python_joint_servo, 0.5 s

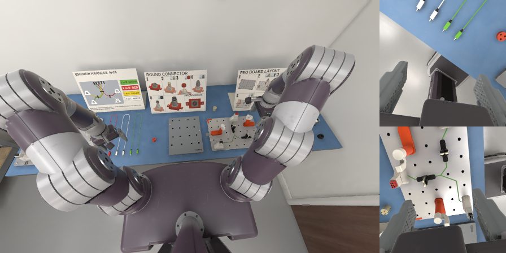R joints 33 23 22 100 0 34 56, 381 -399 249, 1 0 -100, -100 0 -1, 80. L joints 32 5 41 111 0 23 -6, 306 344 226, 0 0 -100, 45 -89 0, 94. Torso joints 881. Base. Camera 6 -6 877, 49 -5 -87, -9 -100 0
right.servo_j([0.584, 0.403, 0.388, 1.749, 0.008, 0.594, 0.985])
right.gripper.move(0.080)
left.servo_j([0.564, 0.092, 0.710, 1.940, -0.002, 0.399, -0.098])
left.gripper.move(0.094)
torso.move(0.881)
base.move(0.000, 0.000, 0.000)

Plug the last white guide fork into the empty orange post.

right.servo_j([0.584, 0.389, 0.389, 1.762, 0.008, 0.604, 0.984])
left.servo_j([0.565, 0.091, 0.711, 1.940, 0.000, 0.399, -0.101])
